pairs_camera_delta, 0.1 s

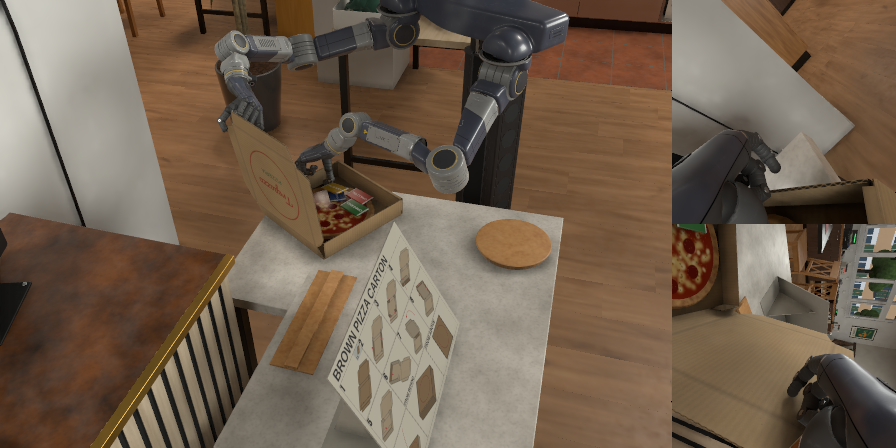R -250 -221 1668, -41 91 -9, 84 34 -42, 37, tips 15 11 113, 15 83 114, 6 44 74, -10 40 66, -22 39 60. L -64 -126 1934, -9 84 53, 92 28 -28, 37, tips 14 -11 114, 15 -83 114, 6 -43 73, -10 -40 65, -22 -39 57. Base. Camera 1121, -5 -78 -62

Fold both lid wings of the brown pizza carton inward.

R: position x=+0 y=+0 z=+0 grip=+1 thumb thumb_x=+1 thumb_y=+0 thumb_z=+0 index index_x=+0 index_y=+0 index_z=+0 middle middle_x=+0 middle_y=+0 middle_z=+0 ring ring_x=+0 ring_y=+0 ring_z=+0 little little_x=+0 little_y=+0 little_z=+0 | L: position x=+0 y=+1 z=+1 rotation rx=+0.0 ry=+0.1 rz=-0.1 grip=+1 thumb thumb_x=+0 thumb_y=+0 thumb_z=+0 index index_x=-1 index_y=+0 index_z=+0 middle middle_x=+0 middle_y=-1 middle_z=+4 ring ring_x=+0 ring_y=+0 ring_z=+1 little little_x=+0 little_y=+0 little_z=+1 | base forward=+0 left=+0 turn_left=+0.0
